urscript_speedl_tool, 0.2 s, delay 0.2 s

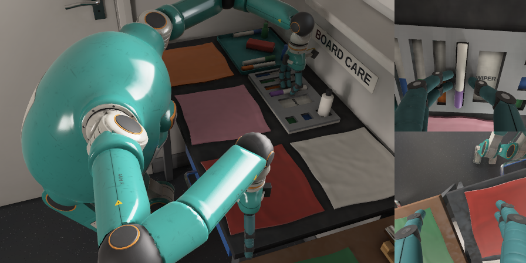R 99 752 505, -1 100 0, -6 0 100, 126, tips 0 -75 146, 12 74 147, -12 74 147. L 308 790 1073, -1 100 0, 31 0 -95, 27, tips 0 23 145, 12 -20 146, -12 -21 146. Base. Camera 1622, -1 68 73, 100 1 0

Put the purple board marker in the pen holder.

speedl(in_tool([0.000, 0.000, 0.000, 0.00, 0.00, 0.00]), a=5) # right
rq_move(0) # right
set_thumb([0.000, 0.000, 0.000]) # right
set_index([0.000, 0.000, 0.000]) # right
set_middle([0.000, 0.000, 0.000]) # right
speedl(in_tool([-0.001, -0.001, -0.028, 0.00, 0.00, 0.00]), a=5) # left
rq_move(226) # left
set_thumb([0.000, 0.018, 0.008]) # left
set_index([0.000, -0.019, 0.008]) # left
set_middle([0.000, -0.016, 0.005]) # left
set_base([0.000, 0.000, 0.00])
